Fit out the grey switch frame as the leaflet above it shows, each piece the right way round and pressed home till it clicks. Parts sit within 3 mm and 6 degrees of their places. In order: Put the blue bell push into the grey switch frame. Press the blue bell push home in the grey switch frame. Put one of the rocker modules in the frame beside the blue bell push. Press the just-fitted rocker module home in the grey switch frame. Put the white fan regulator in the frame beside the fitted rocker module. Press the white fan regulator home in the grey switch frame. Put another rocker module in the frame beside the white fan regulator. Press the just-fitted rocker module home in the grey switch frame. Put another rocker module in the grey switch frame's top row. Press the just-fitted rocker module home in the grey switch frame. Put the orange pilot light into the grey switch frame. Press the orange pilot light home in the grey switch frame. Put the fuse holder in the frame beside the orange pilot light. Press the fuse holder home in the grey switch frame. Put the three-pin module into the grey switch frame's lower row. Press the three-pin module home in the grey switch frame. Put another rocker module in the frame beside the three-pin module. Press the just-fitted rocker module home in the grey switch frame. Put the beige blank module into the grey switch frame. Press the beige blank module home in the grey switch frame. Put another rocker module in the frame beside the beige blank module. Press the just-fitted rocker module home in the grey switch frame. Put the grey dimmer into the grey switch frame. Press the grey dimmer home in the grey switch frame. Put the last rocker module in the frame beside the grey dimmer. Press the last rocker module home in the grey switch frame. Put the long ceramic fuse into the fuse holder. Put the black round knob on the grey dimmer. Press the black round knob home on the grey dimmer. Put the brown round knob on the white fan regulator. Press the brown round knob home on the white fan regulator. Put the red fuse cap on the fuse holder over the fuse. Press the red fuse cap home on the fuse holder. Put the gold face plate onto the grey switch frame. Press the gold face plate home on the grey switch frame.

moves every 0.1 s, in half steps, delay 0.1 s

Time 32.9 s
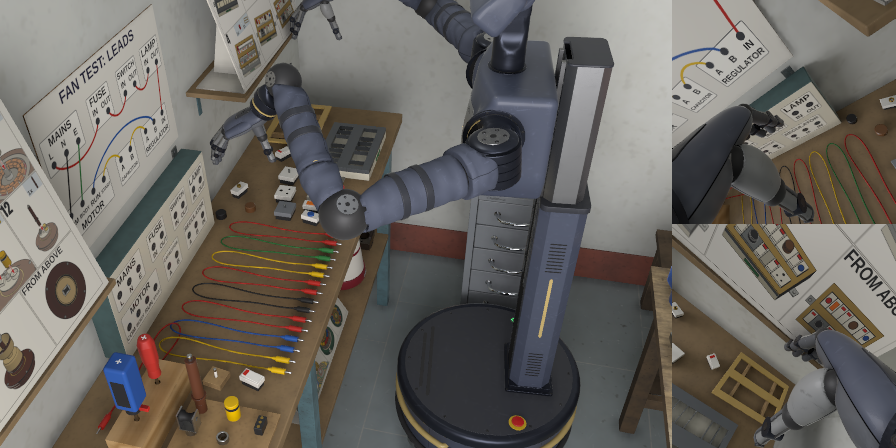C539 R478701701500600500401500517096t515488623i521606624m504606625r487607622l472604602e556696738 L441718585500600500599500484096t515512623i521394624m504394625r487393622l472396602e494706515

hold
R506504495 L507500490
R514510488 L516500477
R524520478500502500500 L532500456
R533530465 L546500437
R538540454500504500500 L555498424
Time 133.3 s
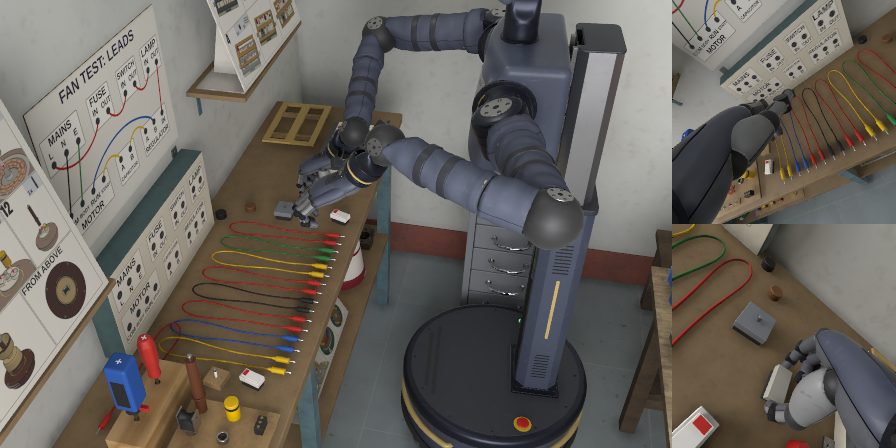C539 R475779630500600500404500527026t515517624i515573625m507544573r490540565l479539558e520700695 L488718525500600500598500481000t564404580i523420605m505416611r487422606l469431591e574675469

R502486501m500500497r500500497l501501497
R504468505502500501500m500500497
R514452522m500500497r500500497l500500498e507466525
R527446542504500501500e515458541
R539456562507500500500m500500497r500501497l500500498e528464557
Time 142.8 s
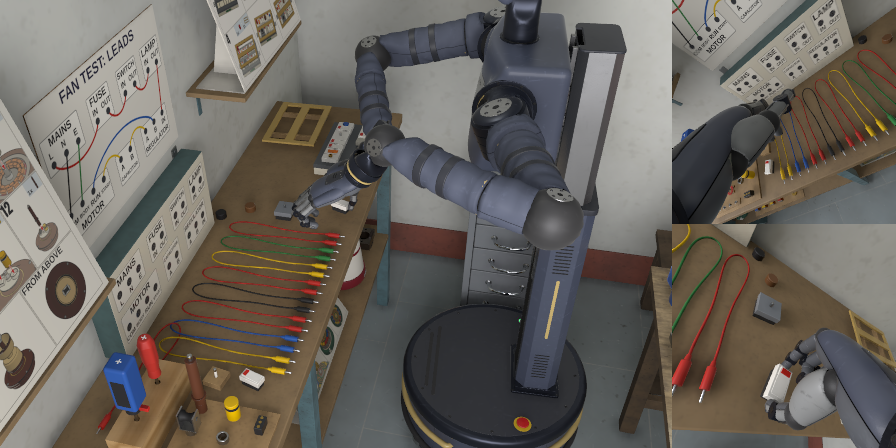C539 R492772615499600502415499552025t515519624i515574625m507544568r490540560l479540554e515705677 L488718524500600500598500481000t564404580i523420605m505416611r487422606l469431591e574675469

R524478596507488500500m500500497r500501497l500501498e523468588
R524488601507488500500e532470592
R524496601508486499500m500501498l500501499e539468592
R524498601510486500500m500501498r499501499l500501499e547474588
R524500601510486500500e556474587
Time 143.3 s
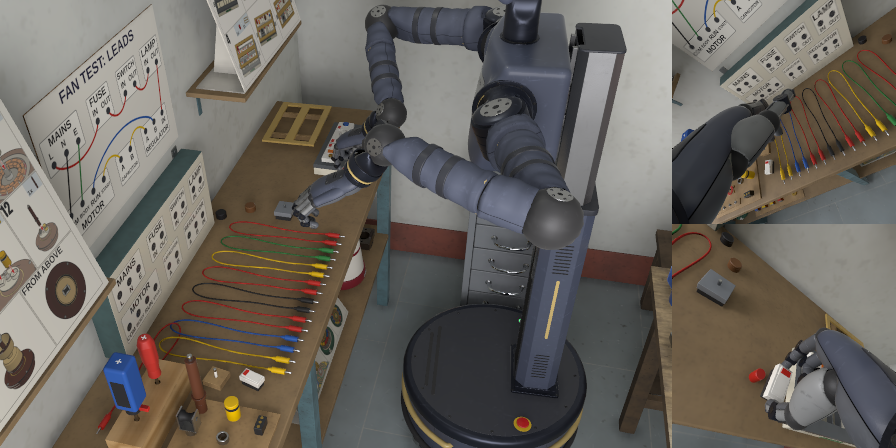C539 R498767642499600509409495541025t515519624i515574625m507545564r491541557l479541552e522695702 L488718525500600500598500481000t564404580i523420605m505416611r487422606l469431591e574675469

R525502602510486500500e564472586
R524500601507488500500r500502499e574470583
R523502595507488500500e581478578
R521504587507488500500e594500575
R516506566506492499500e581512556
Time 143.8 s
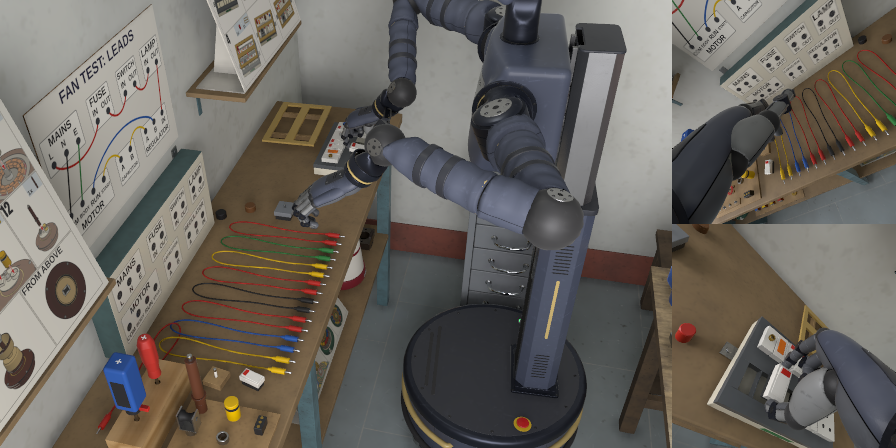C539 R504767670496599516404492528026t515519624i515574625m507545563r490543556l478541551e541688725 L488718525500600500598500481000t564404580i523420605m505416611r487422606l469431591e574675469

R511508543504496501500e554512534
R505504521
hold
hold
R498500499500498500500
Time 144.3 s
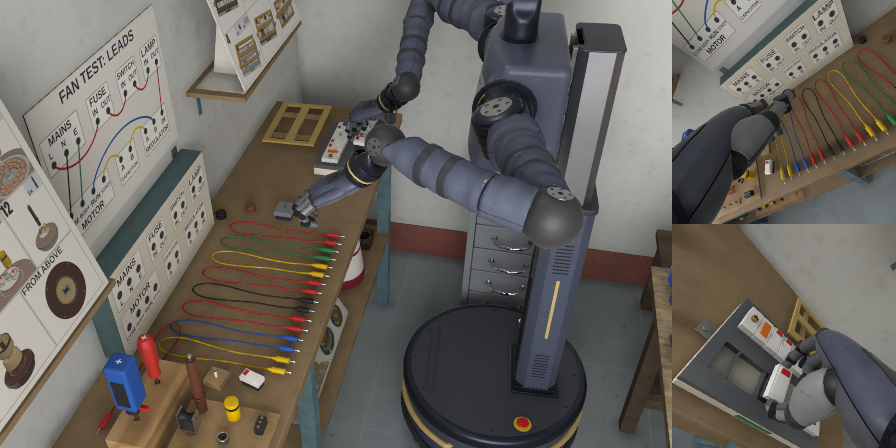C539 R507769678496598519404491525026t515519624i515574625m507545563r490543556l478541551e555690734 L488718525500600500598500481000t564404580i523420605m505416611r487422606l469431591e574675469

hold
hold
R500502503
R502504504
R502508504
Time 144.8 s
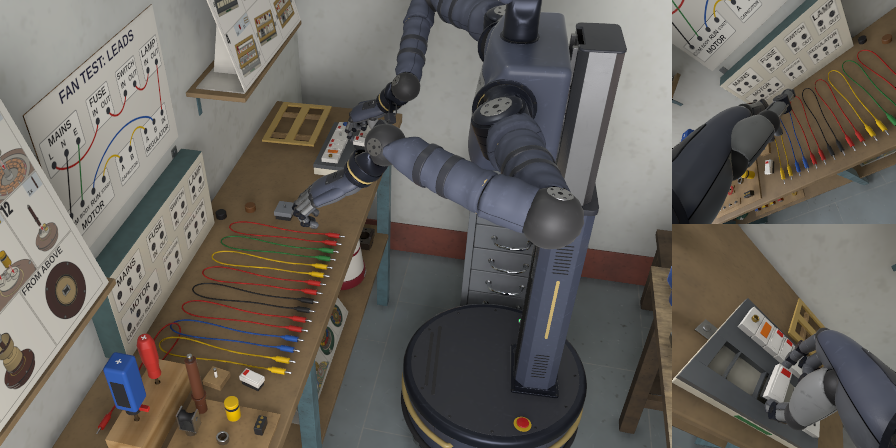C539 R507769678496598519403491524026t515519624i515574625m507545563r490543556l478541551e555690734 L488718525500600500598500481000t564404580i523420605m505416611r487422606l469431591e575675469

R502508501
R503504500
R502502497
R502502497496500499500
R501502498491500499500
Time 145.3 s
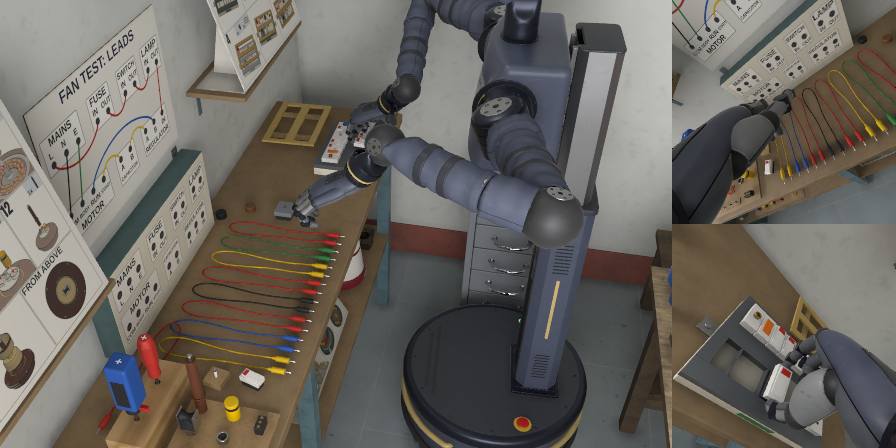C539 R507770678496598518403491524026t515519624i515574625m507545563r490543556l478541551e555691734 L488718525500600500598500481000t564404580i523420605m505416611r487422606l469431591e575675469

R501504506485500497500
R499504509478500496500
R497506510476502495500
R497508510481502496500t500510498i501490498
R498508506t500503500i500497500
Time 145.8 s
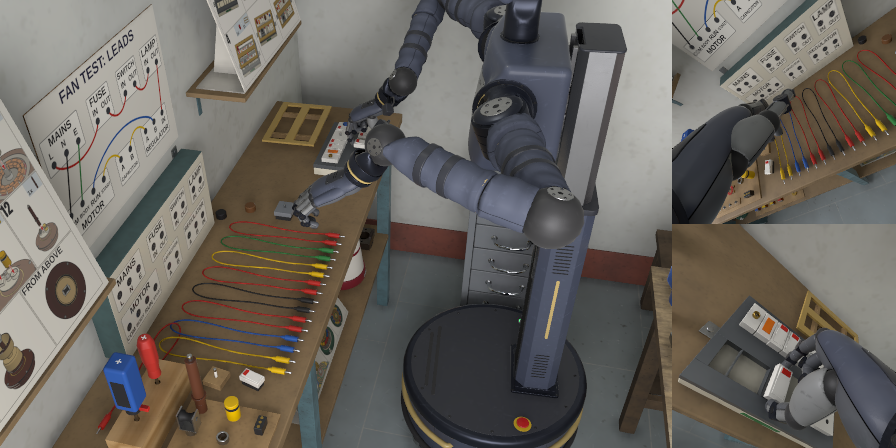C539 R507772679499600501403499526025t514519624i515574625m507545563r490543556l478541551e564690738 L488718525500600500598500481000t564404580i523420605m505416611r487422606l469431591e574675469

R500506500500500500500t500499500i500501500
Rt500498500i500502500
Rt500497500i500503500
Rt500496500i500504500
Ri500505500m500499505r500498504l500499502
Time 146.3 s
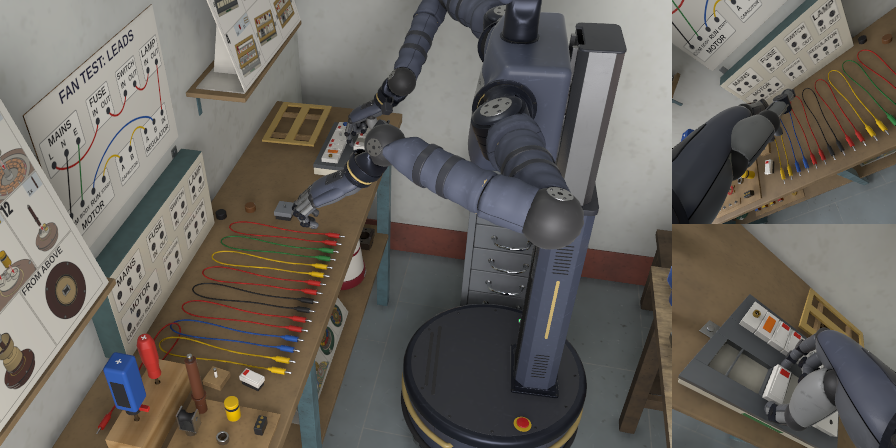C539 R507773680499600500403500526030t514516624i515577626m507545563r490543556l478541551e565690739 L488718525500600500598500481000t564404580i523420605m505416611r487422606l469431591e575675469

Rt501497500i500503500m500499506r500499504l500498505
R500496500m500500506r500498507l500499504
R500488500m500500506
R504478501499500494500m500500505r500500503l501500502
R511470498497500490500m500499504r500500502
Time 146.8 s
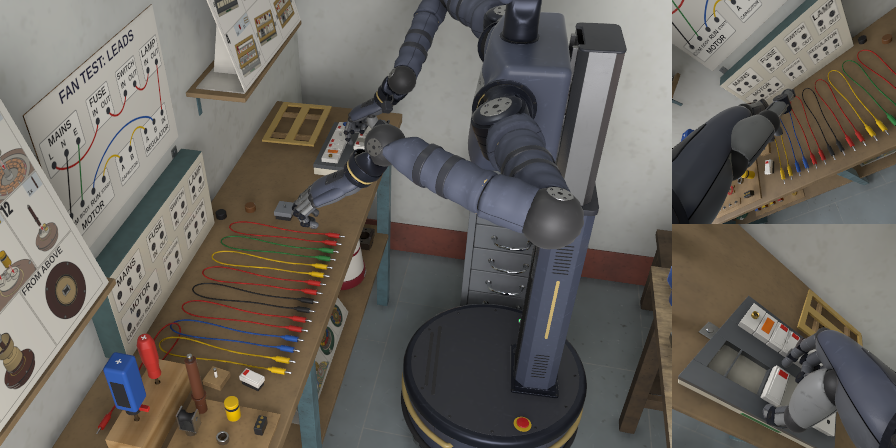C539 R507771680500600500403500526035t515513624i515581626m507544571r490540563l478540556e566690739 L488718525500600500598500481000t564404580i523420605m505416611r487422606l469431591e574675469

R522474496496500485500r500500502l500500502
R538490495496500482500r500500502l500500502e509482504
R534504495496500485500
R516514499r500500501
R503522500l500499501
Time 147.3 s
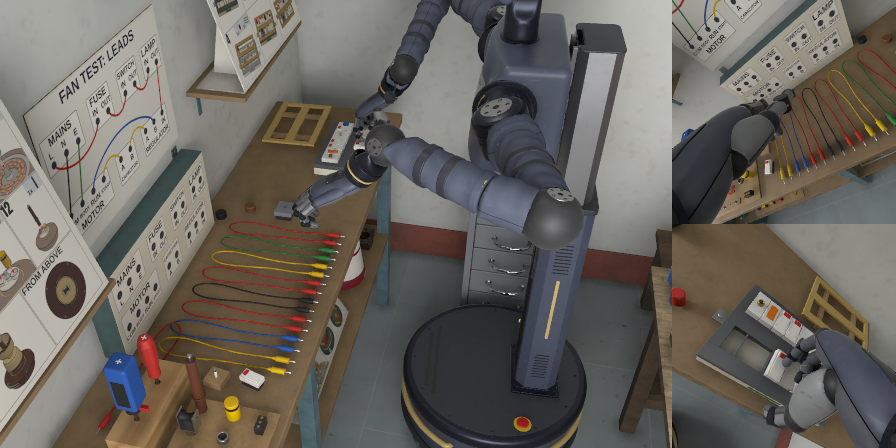C539 R514768678513599496404513526034t515513624i515581626m507543574r490541566l478540559e569685740 L488718525500600500598500481000t564404580i523420605m505416611r487422606l469431591e574675469

R502530501
R503532502
Ri501503501
Ri502505501
R508528503i502506501l501500500
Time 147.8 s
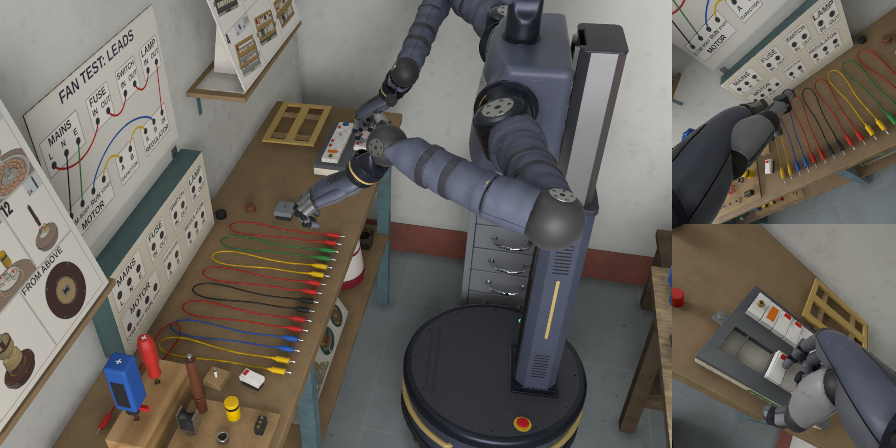C539 R513769678509600497404510526033t515513624i514577624m507543574r490540566l478539559e568687740 L489718524500600500598500481000t564404580i523420605m505416611r487422606l469431591e574675469

hold
R507518500i502508502
R507502500t500501500
R498490496t500498500i502509502
R485482487i501508500
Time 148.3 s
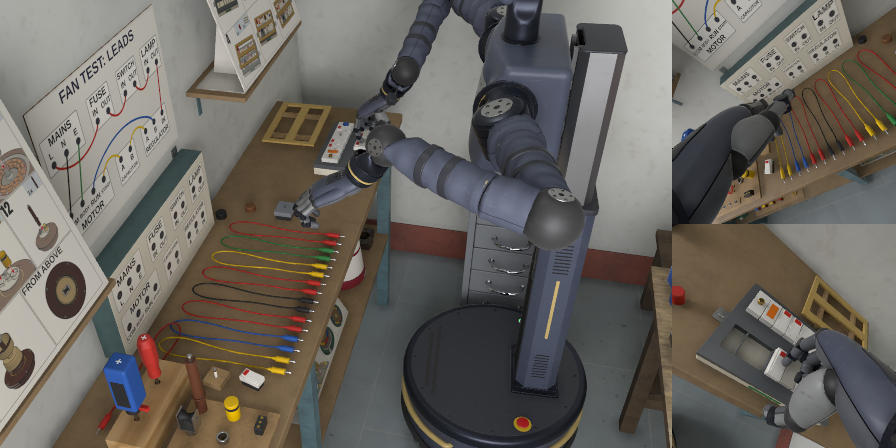C539 R515769679511599497404511526034t515513624i516581626m507543574r490540566l479539559e569687740 L489718524500600500598500481000t564404580i523420605m505416611r487422606l469431591e574675469

R469482468501498498500i499502500
R450488447500498503500i498497499e416492462
R436496432502500504500i499495499e397496451
R428500426502500504500e396502440
R426500425501500506500i500499500e405504434
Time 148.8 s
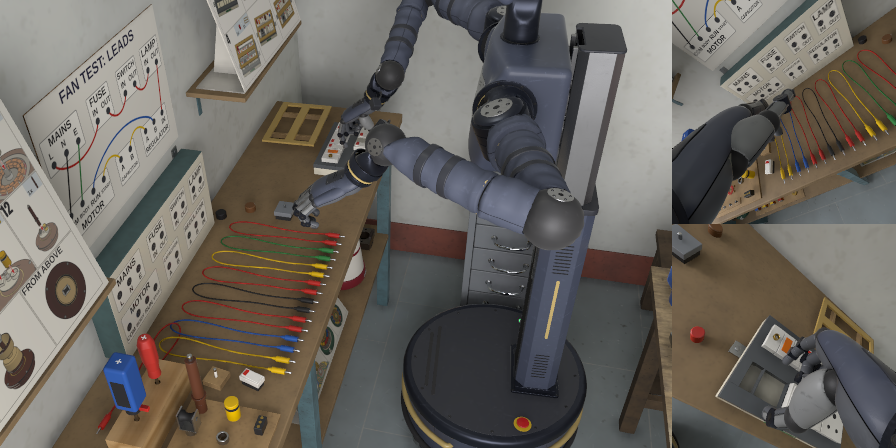C539 R502765666511599498404511525038t515510624i515583625m507543574r490540566l479539559e552685733 L488718525500600500598500481000t564404580i523420605m505416611r487422606l469431591e574675469

R427498423501500506500e415506429
R427500423501500506500e425508429
R427500423501500506500e432508424
R427500423501500506500e440512422
R426500425501500506500e447510423
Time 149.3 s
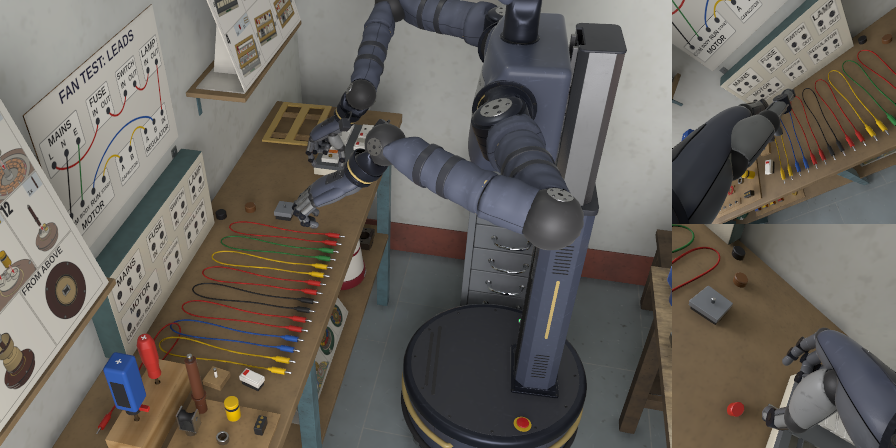C539 R481765644506600499404506526038t515510624i515583625m507543574r490540566l479539559e529686712 L488718525500600500598500481000t564404580i523420605m505416611r487422606l469431591e574675469

R426500425500500507500e455510423
R429502424501500506500e460514419
R431510428501500506500e465518415
R436522434501500506500
R453530452501500506500
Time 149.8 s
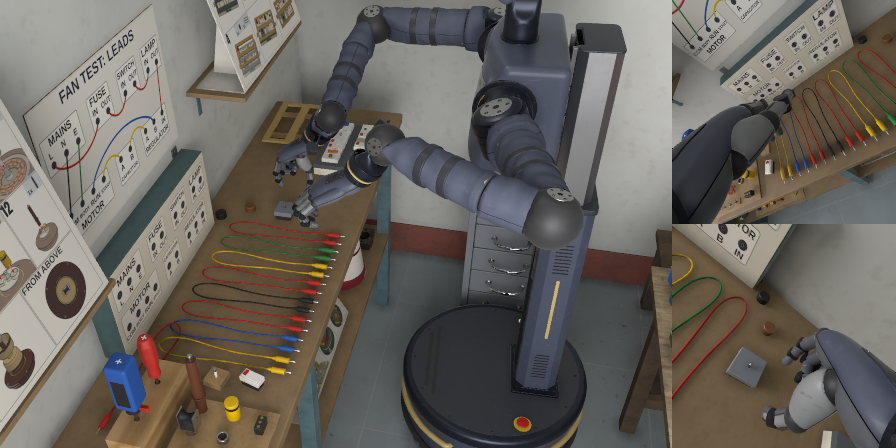C539 R462766625503600500403503526038t515510624i515583625m507543574r490540566l479539559e516690689 L488718525500600500598500481000t564404580i523420605m505416611r487422606l469431591e574675469

R474534474
R489526492
hold
hold
hold
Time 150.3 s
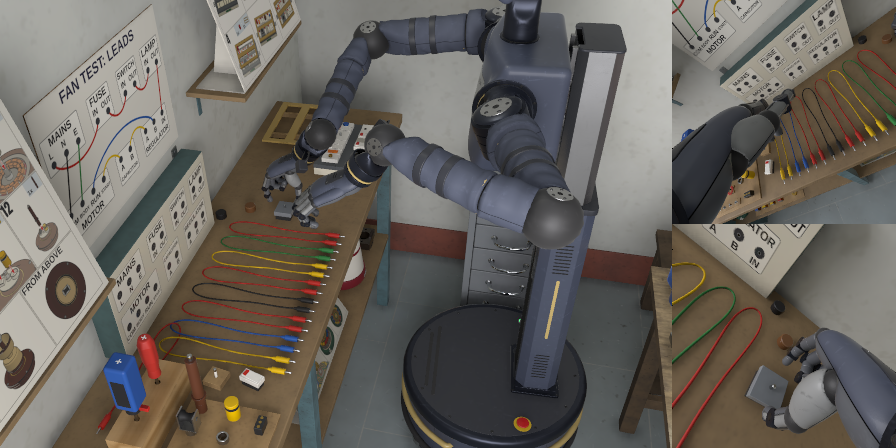C539 R455773618500600500403500526038t515510624i515583625m507543574r490540566l479539559e514696679 L488718525500600500598500481000t564404580i523420605m505416611r487422606l469431591e574675469

R500502500
R500510500
R502522501
R502528501
R500526500t500504500i500496500
R500520500t500511500i500488500
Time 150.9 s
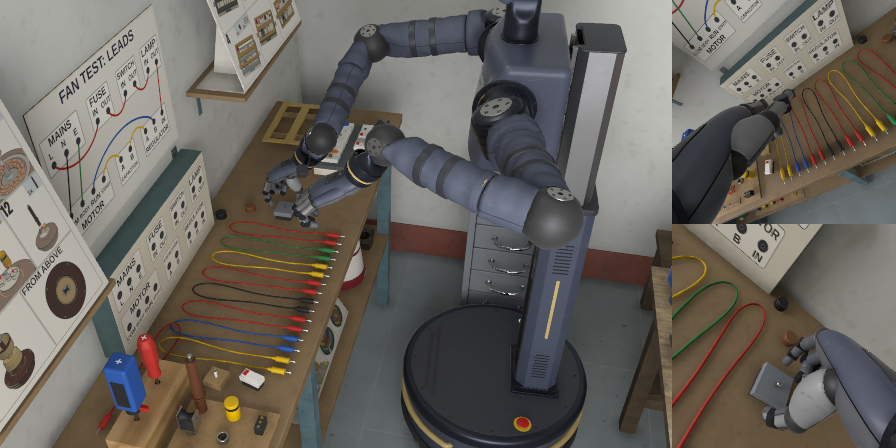C539 R455777618500600500403500526038t515510624i515583625m507543574r490540566l479539559e514699679 L488718525500600500598500481000t564404580i523420605m505416611r487422606l469431591e574675469

R500512500t500511500i500488500e500502497
R500504500t500502500i500499500e498496496
Rt500503499i500497499r500500499
Rt501508499i501492499m500500497r500500497l500500498
Rt501511498i501488498l501500497
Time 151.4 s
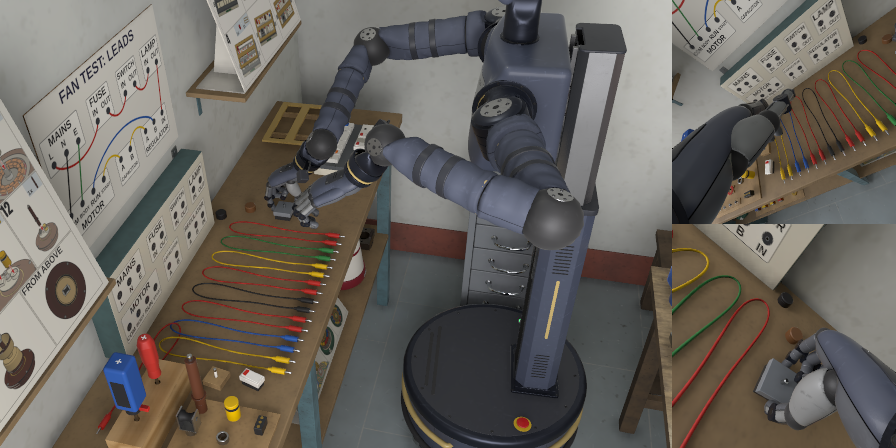C539 R455780618500600500403500526027t515517625i515576626m507543574r490540566l479539559e514700678 L488718525500600500598500481000t564404580i523420605m505416611r487422606l469431591e574675469

Rm500500497r500500497
R502498501t501513498i502487498m500500497r500500497l501501497
R503482502m500500497r500500497
R507464507m500500497r500500497l500500498
R521448525500500503500t501513498m500500497r500500497l500500498
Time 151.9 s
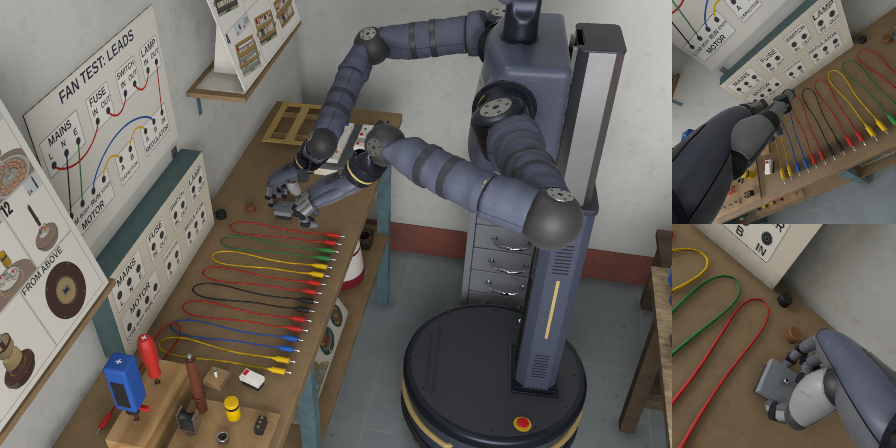C539 R456779618500600500403500526025t515519624i516574625m507543569r490540561l480540555e514699679 L488718525500600500598500481000t564404580i523420605m505416611r487422606l469431591e574675469

R542442545503500502500
R559454562503500502500m500500497r500501497l500501498e521458574
R571472573503500502500e529464580
R574486578504500501500e536478580
R573496580506500502500m500501498r499501499l500501499e539484575
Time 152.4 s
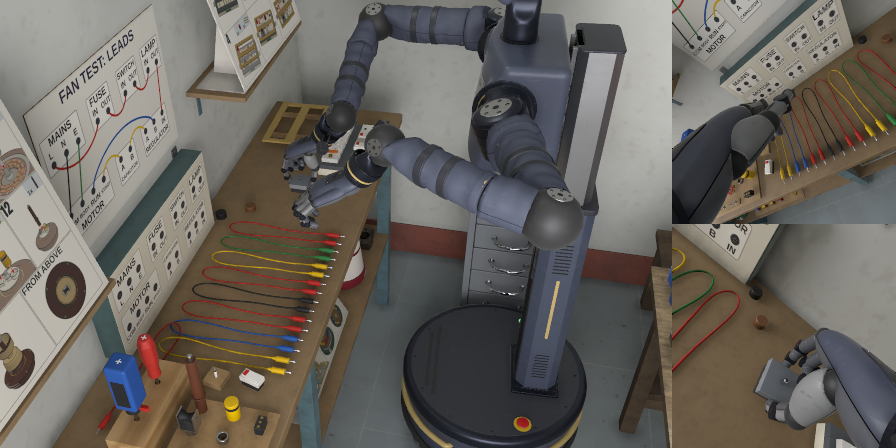C539 R468766631497600502403497526025t515519624i516574626m507543565r491541557l479540552e518689696 L488718525500600500598500481000t564404580i523420605m505416611r487422606l469431591e574675469

R575500581506500502500e545488574
R576502579504500501500e553492577
R576502579504500501500i500487497m500501500r500501499l500501499e557496571
R574504578506500502500e560492568
R571506576
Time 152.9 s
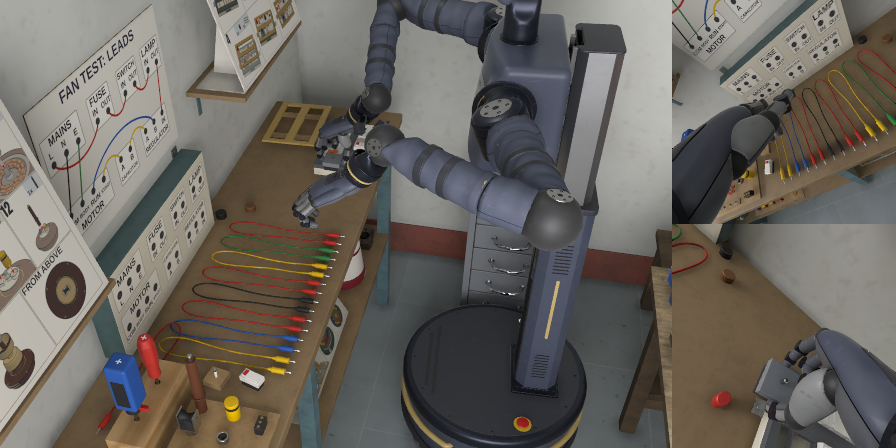C539 R489766653495600506403493525025t515519624i516574625m507545563r490542556l478541551e532687717 L488718525500600500598500481000t564404580i523420605m505416611r487422606l469431591e574675469

R565510567503500502500
R548514550e559516545
R529516531503500500500e543526529
R512512514
hold
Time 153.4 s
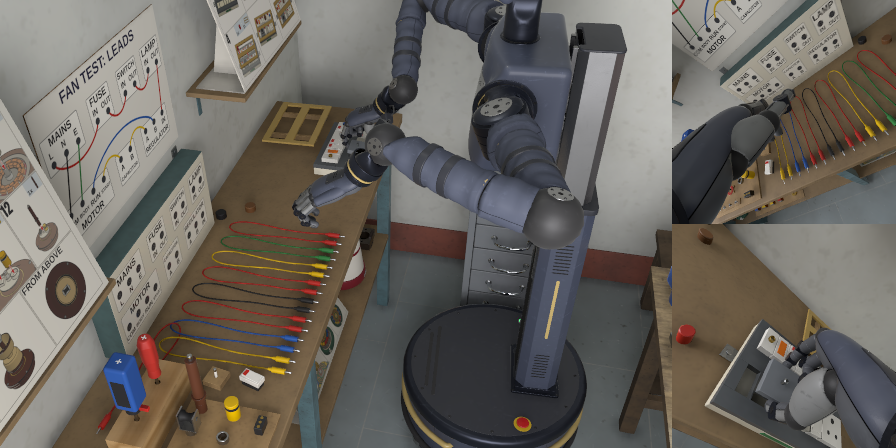C539 R504769669493599509404491525026t515519624i514573625m507545563r490542556l478542551e549690730 L488718525500600500598500481000t564404580i523420605m505416611r487422606l469431591e574675469

hold
hold
R502502504500498500500
R504504505
R502506504
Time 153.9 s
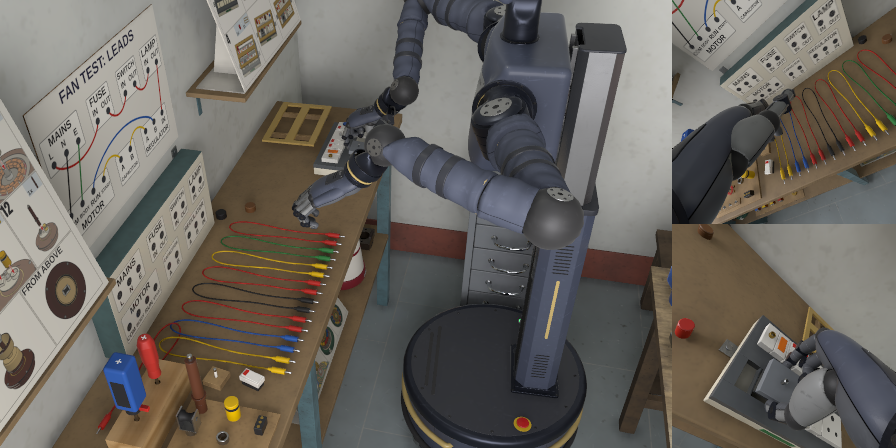C539 R504770670493599510403491524026t515519624i514573625m507545563r490542556l478542551e550690731 L488718525500600500598500481000t564404580i523420605m505416611r487422606l469431591e574675469

R500506500
R501504498
R502502497500500497500
R502502497
R501502498497500498500
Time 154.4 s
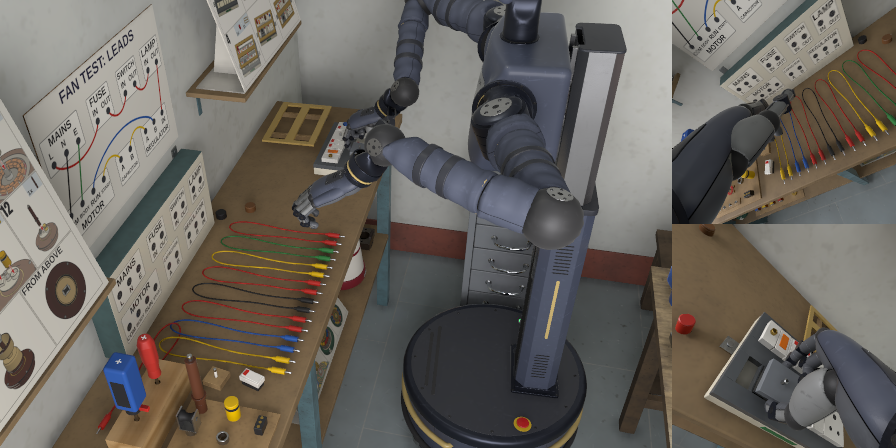C539 R505771670494599509403492524026t515519624i514573625m507545563r490542556l478542551e550691731 L488718525500600500598500481000t564404580i523420605m505416611r487422606l469431591e574675469

R499504502491500496500
R496506505486500492500
R498506506487500491500
R496506505490500493500t501510499i502490499
Rt500503500i501496500
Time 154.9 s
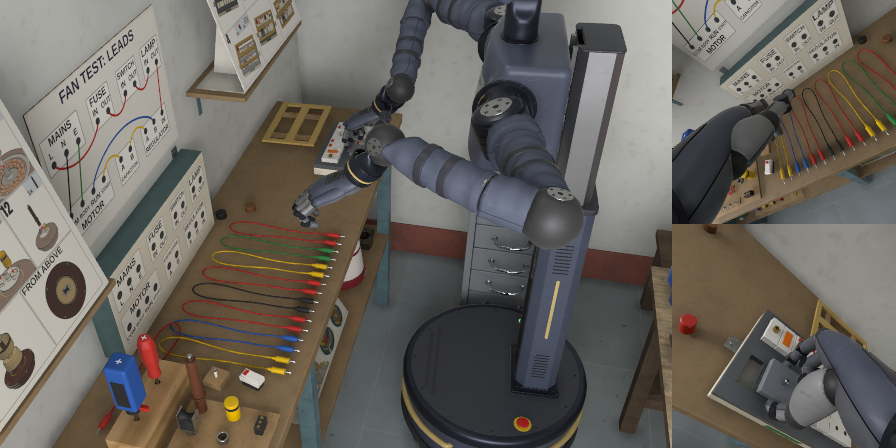C539 R504772670499600501403499524025t515519624i514574625m507545563r490542556l478542551e554690733 L488718525500600500598500481000t564404580i523420605m505416611r487422606l469431591e574675469

R500502500500500500500t500499500i500501500
Rt500498500i499502500
Rt500497500i500503500
R500502500t500496500i500504500
Ri501505500m500499505r500500503l500498504
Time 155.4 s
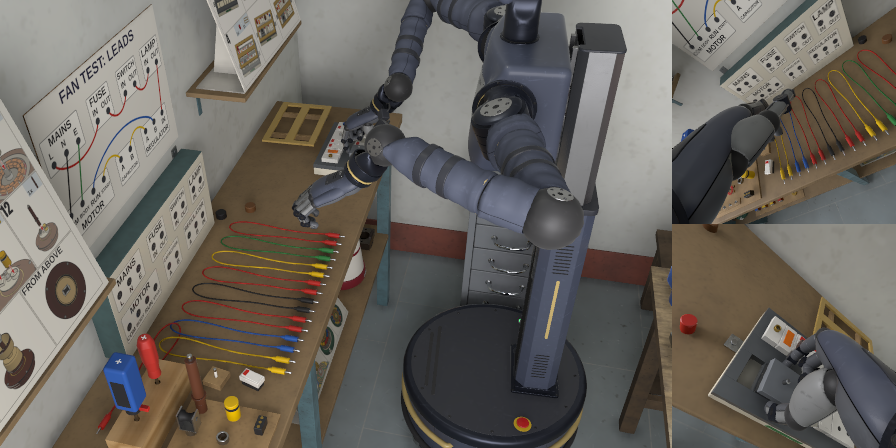C539 R504773671501600499403501524029t514517624i514576625m507545563r490542556l478542551e554690734 L488718525500600500598500481000t564404580i523420605m505416611r487422606l469431591e574675469

Rt501497500m500500506r500499504l500499503
R500492500t501501500i501500500m500500506r500498507l501498506
R500476500i500498500m500500506r500499504l500499503
R500468500502502501500t500509500i500492500m500499506r500499506l501499505
R500478503t500502500i500498500
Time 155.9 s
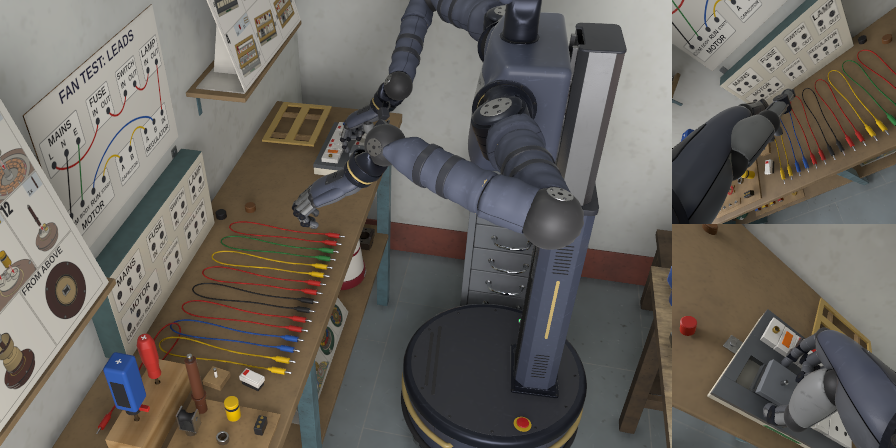C539 R504771671501600499403501524033t515514624i515580625m507545570r490541562l478540556e555689734 L488718525500600500598500481000t564404580i523420605m505416611r487422606l469431591e574675469

R500488503500502503500t500507499i500494499m500499500r500500502l501500502
Rt500504500i500495500m499500500r500500501l500500501
hold
Rt500503500i500496500m500500501
Rt500509500i500495500
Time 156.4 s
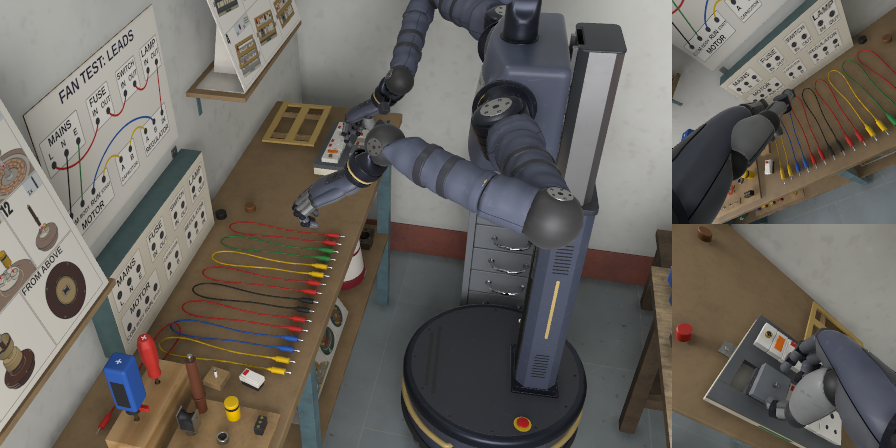C539 R504767671499600500403499526021t515522624i515572625m506543574r490540566l479539559e556688735 L488718525500600500598500481000t564404580i523420605m505416611r487422606l469431591e574675469

Rt500504500i500495500
Rt500504500i500496500
Rt500503500i500495500
Rt500504499i500496499m500500499r500500499
Rt500501500i500498500m499500500r499500500
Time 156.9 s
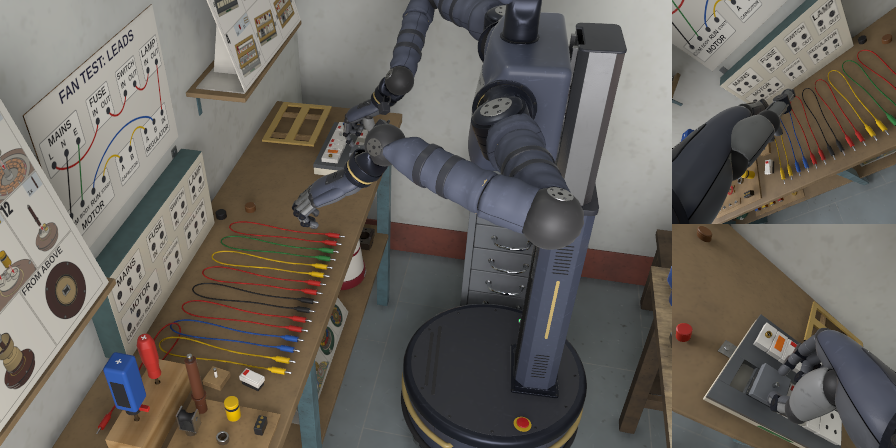C539 R504767671499600500403499526012t515528624i515566625m507543574r490540566l478539560e556688735 L488718525500600500598500481000t564404580i523420605m505416611r487422606l469431591e574675469

Rt500502499i500497499r499500500
Rt500506499i501493499m500500498r500500498l500500498
Rt499500500i500499500m500501500r501500500l501500500
Rt500503499i500497499m500500499r501500499l501500499
R500504500t500497501i499504501m500500502r500500501l500500501
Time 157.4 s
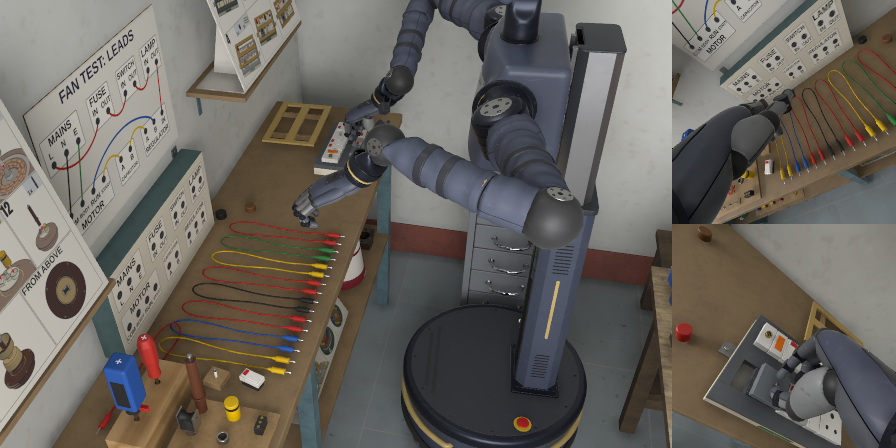C539 R504767671499600500403499526004t515533623i516560625m506544573r490540565l479539559e556688735 L488718525500600500598500481000t564404580i523420605m505416611r487422606l469431591e574675469

R500510500m500500501l500500501
R500520500e491502496
R502534501e490514493
R502540504e494520495
R502532504500500497500i499503501
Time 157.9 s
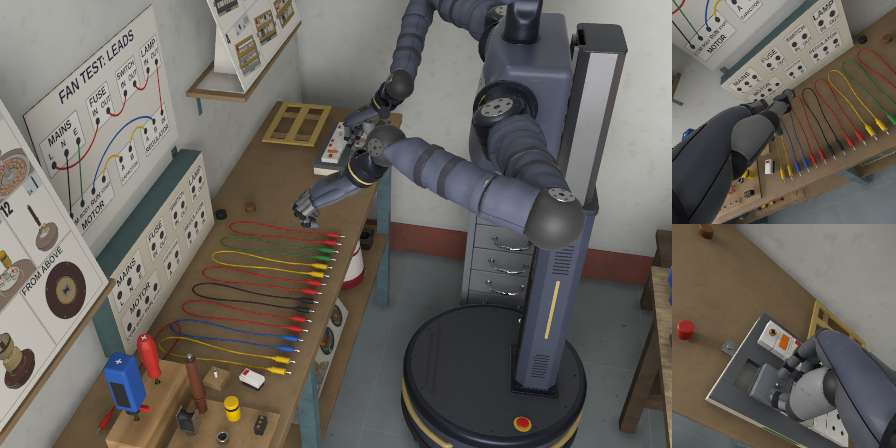C539 R504770670498600500403498526006t514532624i515561625m506544574r490540566l479539560e555689734 L489718524500600500598500481000t564404580i523420605m505416611r487422606l469431591e574675469

Rt501498501
Ri500503501
hold
Rt501498502i499504501 Lt502502501i500499502
Lt511519512i498495510m500509497r500504499l500501500
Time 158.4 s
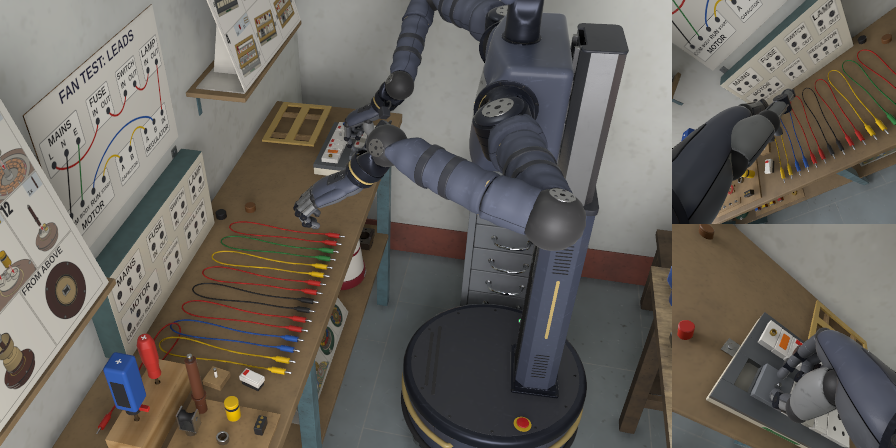C539 R504770671498600500403498526006t514532624i516561625m506544574r490540566l479539560e555689734 L489718524500600500598500481000t564404580i523420605m505416611r487422606l469431591e574675469

Ri499504501 Lt508548530i496486518m500521491r501518492l501508497
Rt502496502i499504501 Lt484577541i494479516m501534475r502532477l505520489
Lt446584532i494483508m501531469r503530470l508526477
Lt445562515r502519470l506520476
Rt502494501i499504501 Lt466534501i498498500m501506488l507510482
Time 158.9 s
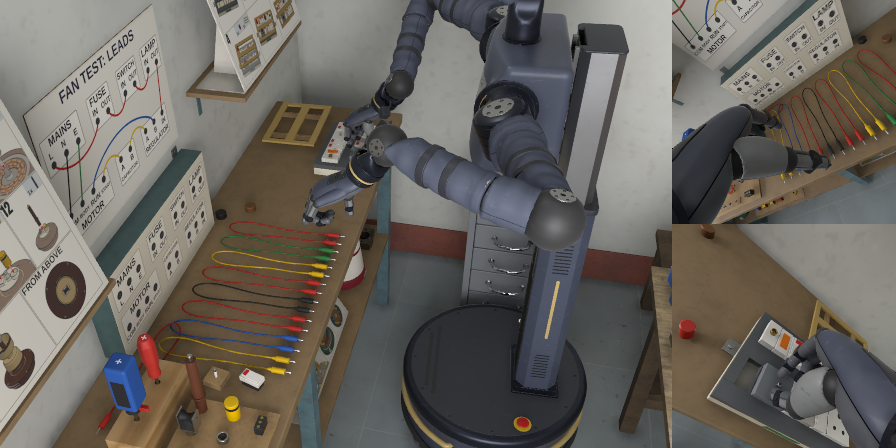C539 R504770670499600500403499525005t514533624i515562625m506544574r490540566l479539560e555689734 L489718524500600500598500481039t555477623i517397624m505450588r488452585l471451580e574675469

Rt503494501 Lt489515497m500502495l505503491
R501532506i499505501 Lt494506498i500499500r500501497l502501495
R501524506t503491501i499508500 L490500497t495491500i500507501
R504506505i499509501 L478500486500504500500t496487501i500512501
R503490507t503490502i499510501 L462502470500508500500t499487501i500514501
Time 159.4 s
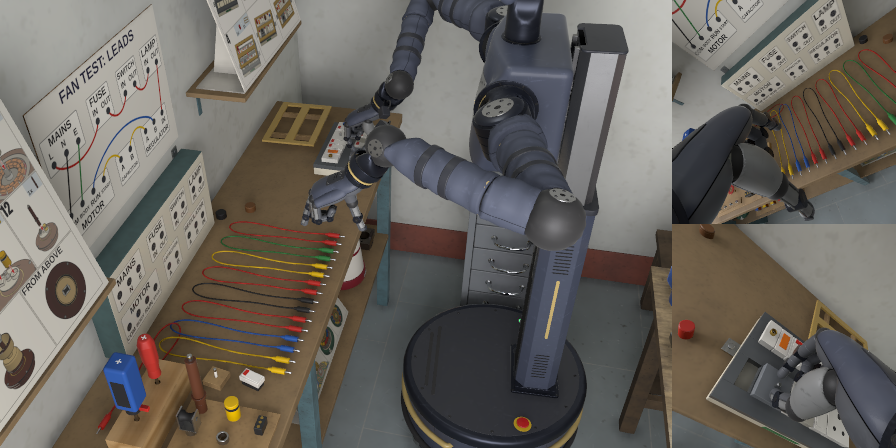C539 R504770671499600500403499525006t514532624i516562625m506544574r490540566l479539560e555689734 L489718524500600500598500481068t516510623i515397625m506457575r490460566l478461560e574675469

R501476506t501492501 L449500448500512500500i500512500
R502462514t499501500i500499500 L439500431500514500500i500505500
R501454536t498505499i500495499 L433500425500516500500i500504500
R501456560 L429502424500516500500t500498498i500504500
R503468581e595480529 L426504425499516502500t500499500i500501500
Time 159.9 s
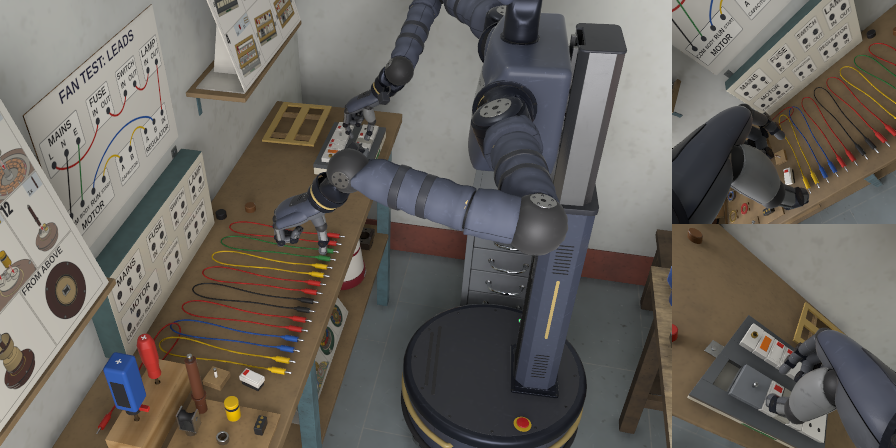C539 R504761677499600500403499526015t516526625i515568626m506544574r490540566l479539560e562685737 L471718507500600501595500468046t515496625i515414626m506457575r490460566l478461560e569677468

R505482592e603496525 L428514429499516502500t500491500i500511499m500500498r500500499l500500499
R504490597i500499500e605512519 L433534432499516502500t500498500i500501500m501500500r501500500
R504494597 L441558438499514502500t500498500
R504500597 L453578449497510500500t500499499m500500501l501500500
R501500597 L464590461497508500500t500498500
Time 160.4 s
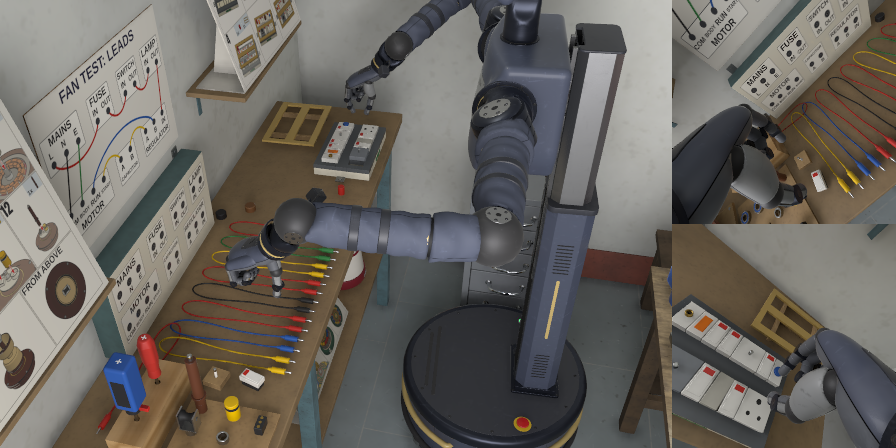C539 R506757703500600500403500526012t515528625i515566625m506544574r490540566l479539560e590685744 L453728488500600501589500455039t515491625i515418625m507457574r491460566l478461559e553684470

R503500598 L474598471499506502500r499500500
R505502592 L481602479499504502500
R505500585 L486604485
R503500571 L493602490500502500500
R501502553 L495598494
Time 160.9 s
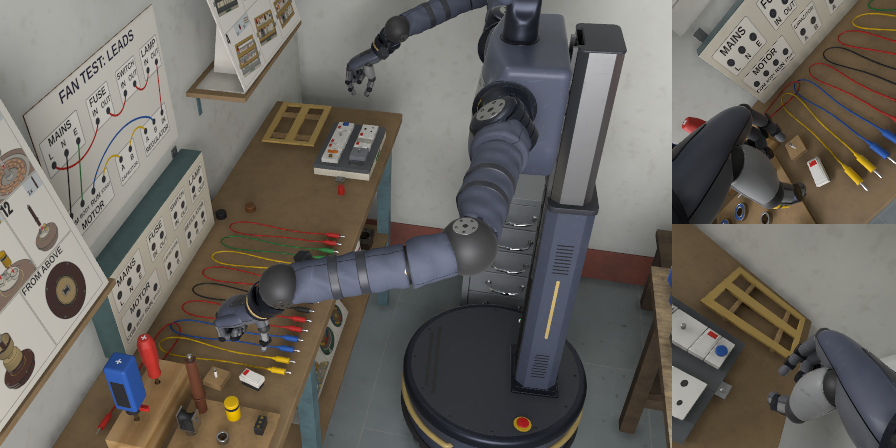C539 R507757726499600500403500526012t515528625i515566625m506544574r490540566l479539560e605687743 L447753482500600500587500451037t515489625i515417626m506457575r490460566l479461559e544692473

R501500533 L495584496499502502500
L498562499
R500500503 L501536498e494508505
L503514500e496498502
hold
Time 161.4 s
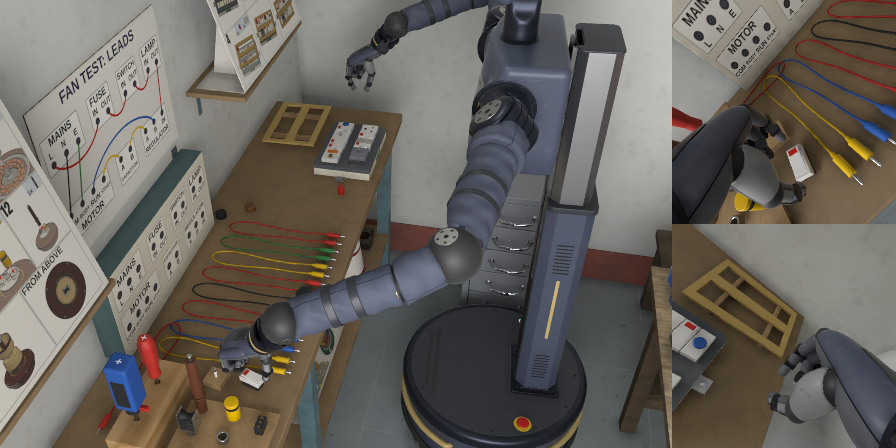C539 R507757734499600500403499526012t515528625i515566625m506544574r490540566l479539560e607687742 L446773481500600500586500450037t515489625i515417626m506457575r490460566l479461559e540698476

hold
hold
L499510502
L498520503
L499524502
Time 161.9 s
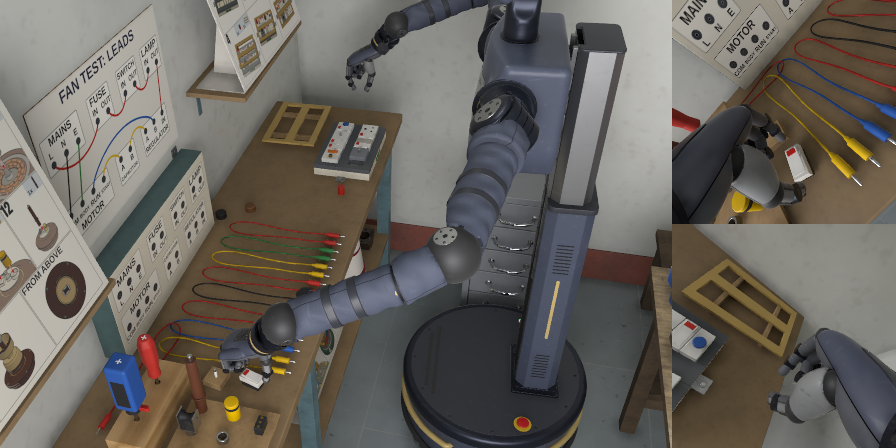C539 R507758734500600500403500526012t515528625i515566625m506544574r490540566l479539560e607687742 L446775481500600500586500449037t515489625i515417626m506457575r490460566l479461559e539698476

L498522499t500497500i500504500
L500516500t500489500i500512500
L502510501
L500504500t500490500i500505500
L500502500t500500499i500503499
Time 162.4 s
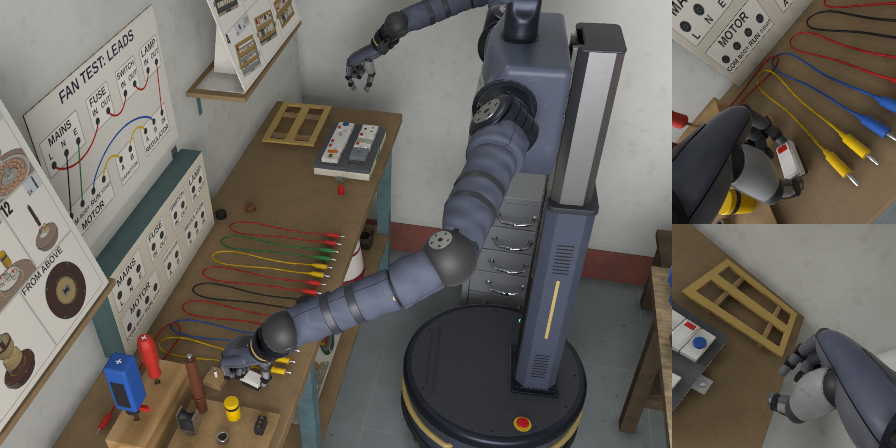C539 R507758734499600500403499526012t515528625i515566625m506544574r490540566l479539560e607687742 L446779482500600500586500450026t515482625i515425626m506457575r490460566l479461559e538701477

Lt500495499i500508499m500500498r500500499l500500499
Lt500491498i501514497m500500497r500500497l500500497
Lt501488498i502514497m500500497l501500497
L500498500t501486498i502514498m500500497r500500497
L502484501m500500497r500500497l501499498
L503466510m500500497l500500498
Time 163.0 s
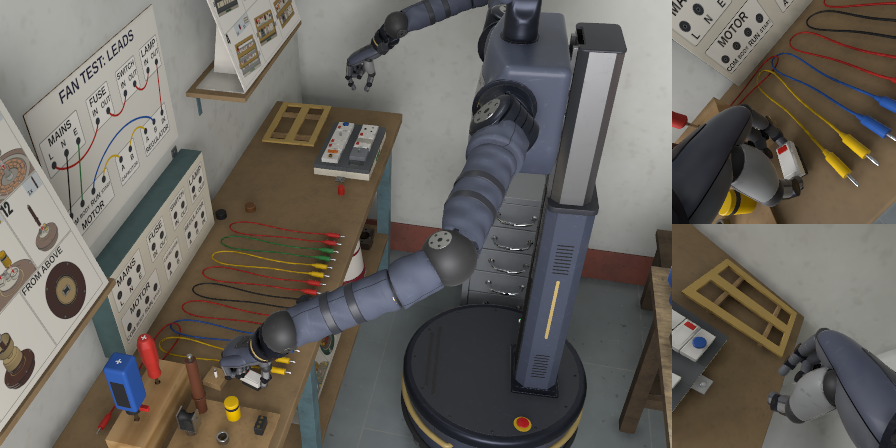C539 R507758734500600500403500526012t515528625i515566625m506544574r490540566l479539560e607687742 L446779482500600500586500449025t515482624i516428625m506457571r490460563l479461557e538701477

L510454534i501513497m500500497r500500497l500500498
L520452558501498498500m500500497r500499497l500500498
L526462580503496500500
L529476593504496501500m500500497r500499497l500499498
L530488598504496501500
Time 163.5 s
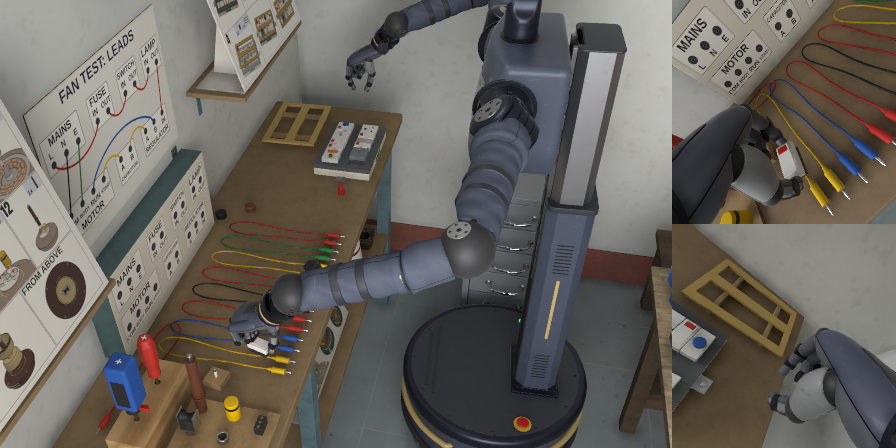C539 R507758734500600500403500526012t515528625i515566625m506544574r490540566l479539560e607687742 L451768496500600501587501451025t515482625i515428625m506457566r490459559l479460553e544694473

L529496600503496500500
L529498600504496498500m500499498r500499499l500499499
L531500601506496499500
L531500601504494501500
L532500599504494501500m500499500r500499499l500499499
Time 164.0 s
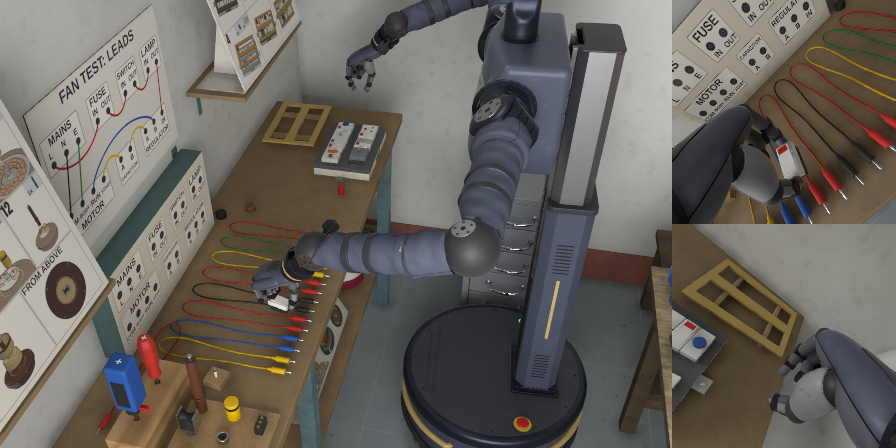C539 R507758734500600500403500526012t515528625i515566625m506544574r490540566l479539560e607687742 L459767522500600504589502454026t515482625i515428625m506456563r490458557l478459551e546692473

L530500598504496501500
L530502598503496500500e469524515
L529500600503494500500e466528517
L529498600504494501500e461532524
L532500599
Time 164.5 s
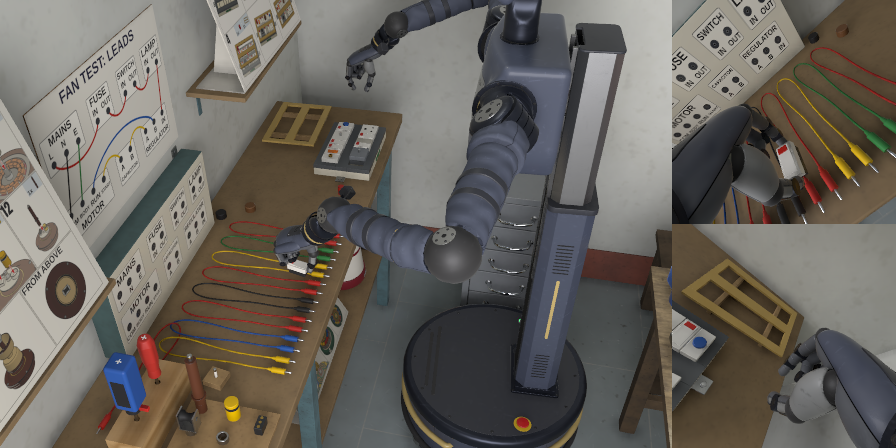C539 R507758734500600500403500526012t515528625i515566625m506544574r490540566l479539560e607687742 L468767552499600507591504459026t515482625i515428625m506455563r490458556l478458551e539698476

L532500599503496500500
L532502599503494500500
L529500600503496500500
L529500600503496500500
L532500599504496501500e448552569
